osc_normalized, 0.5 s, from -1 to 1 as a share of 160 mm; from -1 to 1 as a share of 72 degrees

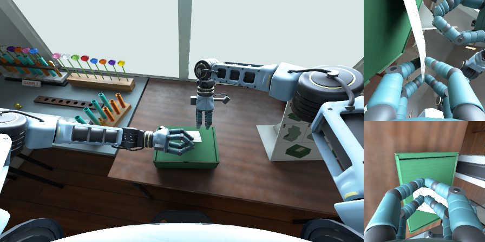R 465 -85 136, -42 0 -91, -91 2 42, 0, tips 19 -6 130, 19 7 131, -19 6 131, -19 -6 131. L 376 -30 152, -6 -100 -8, 43 -9 90, 0, tips 19 5 130, 19 -5 131, -19 -3 131, -19 7 131. Base. Head 0 54. Camera 128 1 634, 58 0 -81, 0 -100 0

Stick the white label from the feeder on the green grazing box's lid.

[-0.021, 0.121, -0.191, -0.002, 0.020, 0.001, 1.00, 0.000, 0.000, 0.000, 0.000, 0.000, 0.000, 0.000, 0.000, 0.000, 0.000, 0.000, 0.000, 0.004, 0.001, -0.067, 0.058, 0.013, -0.027, 1.00, 0.000, 0.000, 0.000, 0.000, 0.000, 0.000, 0.000, 0.000, 0.000, 0.000, 0.000, 0.000, 0.000, 0.000, 0.000, 0.000, 0.000]
